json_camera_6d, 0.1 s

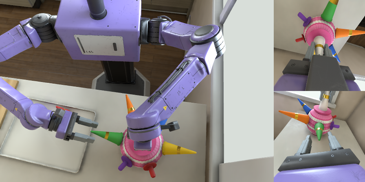R -165 155 780, 92 31 26, -4 71 -70, 56. L 19 162 701, 1 39 92, 4 -92 39, 33. Base. Camera 927, -1 -38 -93
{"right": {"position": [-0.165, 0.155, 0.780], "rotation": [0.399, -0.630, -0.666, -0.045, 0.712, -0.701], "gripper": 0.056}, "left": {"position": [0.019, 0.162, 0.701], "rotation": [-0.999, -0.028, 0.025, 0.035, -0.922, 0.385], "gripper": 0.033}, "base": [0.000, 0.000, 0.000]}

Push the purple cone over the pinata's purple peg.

{"right": {"position": [-0.218, 0.134, 0.775], "rotation": [0.515, -0.563, -0.647, -0.023, 0.745, -0.666], "gripper": 0.056}, "left": {"position": [0.020, 0.160, 0.699], "rotation": [-0.990, -0.123, 0.074, 0.142, -0.914, 0.379], "gripper": 0.023}, "base": [0.000, 0.000, 0.001]}
